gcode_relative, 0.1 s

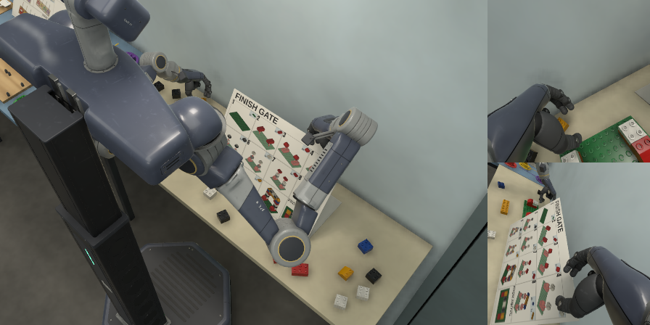R 404 -321 310, 0 0 -100, 50 87 0, 42, tips 15 18 124, 24 75 125, 6 75 125, -10 40 66, -22 39 59. L 458 211 92, 0 -27 -96, -100 3 -1, 42, tips 15 -18 125, 24 -75 126, 6 -76 125, -10 -40 66, -22 -39 59. Base. Camera -324 -727 1328, 44 41 -80, 68 -73 -1

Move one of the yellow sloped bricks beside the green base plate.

T2 G91 G1 X3.4 Y5.6 Z-3.2 A-0.9 B-0.1 C4.1 S41.9
